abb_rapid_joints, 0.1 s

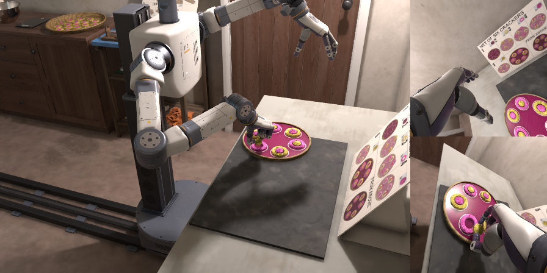R joints 45 58 -54 123 71 -62 -3, 449 -153 55, 0 0 -100, 52 85 0, 14, tips 18 26 107, 17 66 108, 6 45 62, -10 43 56, -22 41 51. L joints 113 14 -85 82 76 -90 67, 599 -15 356, 0 0 -100, -100 0 0, 96, tips 15 12 123, 21 -106 124, 4 -106 125, -13 -107 122, -28 -104 102. Torso joints 641. Base. Camera 781 -1353 894, -35 76 -54, 92 38 -6
T_ROB_R: MoveAbsJ [44.7,57.6,-54.0,122.9,70.5,-61.6,-2.8], vmax, fine, tool0;
T_ROB_R: g_MoveTo 14.4;
T_ROB_R: Set_thumb [17.7,26.2,106.9];
T_ROB_R: Set_index [17.3,66.1,108.2];
T_ROB_R: Set_middle [6.4,45.1,62.3];
T_ROB_R: Set_ring [-10.0,43.1,55.8];
T_ROB_R: Set_little [-21.8,41.2,50.7];
T_ROB_L: MoveAbsJ [112.6,13.9,-84.8,81.9,75.9,-89.7,67.5], vmax, fine, tool0;
T_ROB_L: g_MoveTo 96.0;
T_ROB_L: Set_thumb [15.0,12.0,123.1];
T_ROB_L: Set_index [21.1,-105.6,124.2];
T_ROB_L: Set_middle [4.0,-106.2,125.3];
T_ROB_L: Set_ring [-12.6,-106.9,121.5];
T_ROB_L: Set_little [-28.2,-104.4,102.2];
Set_torso [641.0];
Set_base [0.0,0.0,0.0];

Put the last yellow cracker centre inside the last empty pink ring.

T_ROB_R: MoveAbsJ [44.4,54.7,-55.1,123.3,67.6,-61.9,-1.0], vmax, fine, tool0;
T_ROB_R: g_MoveTo 0.0;
T_ROB_R: Set_thumb [17.4,29.7,105.2];
T_ROB_R: Set_index [17.9,60.4,106.0];
T_ROB_R: Set_middle [6.5,44.3,62.8];
T_ROB_R: Set_ring [-10.3,42.6,56.0];
T_ROB_R: Set_little [-21.2,40.8,51.0];
T_ROB_L: MoveAbsJ [112.6,13.9,-84.8,82.0,75.9,-89.7,67.5], vmax, fine, tool0;
Set_base [-0.2,0.0,0.0];
